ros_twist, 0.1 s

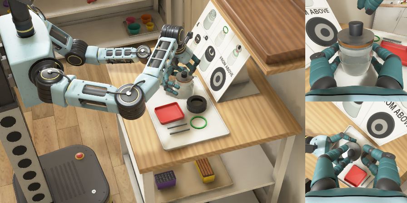R 596 -196 148, 34 17 -92, 54 -84 5, 31, tips 19 -25 131, 19 23 130, -19 23 131, -19 -23 130. L 587 -178 48, 37 -90 -20, -92 -38 0, 66, tips 19 40 131, 19 -42 132, -19 -45 131, -19 43 131. Camera -4 -1359 1222, 26 67 -69, 92 -40 -5

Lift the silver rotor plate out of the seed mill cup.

right_twist: {linear: {x: 0.003, y: 0.019, z: -0.075}, angular: {x: 0.13, y: -0.07, z: -0.20}}
right_gripper: {position: 0.025}
right_thumb: {thumb_x: 0.000, thumb_y: 0.074, thumb_z: 0.006}
right_index: {index_x: 0.000, index_y: -0.079, index_z: 0.004}
right_middle: {middle_x: 0.000, middle_y: -0.077, middle_z: 0.005}
right_ring: {ring_x: 0.000, ring_y: 0.077, ring_z: 0.004}
left_twist: {linear: {x: 0.000, y: 0.000, z: 0.000}, angular: {x: 0.00, y: 0.00, z: 0.00}}
left_gripper: {position: 0.051}
left_thumb: {thumb_x: 0.000, thumb_y: 0.000, thumb_z: 0.000}
left_index: {index_x: 0.000, index_y: 0.000, index_z: 0.000}
left_middle: {middle_x: 0.000, middle_y: 0.000, middle_z: 0.000}
left_ring: {ring_x: 0.000, ring_y: 0.000, ring_z: 0.000}
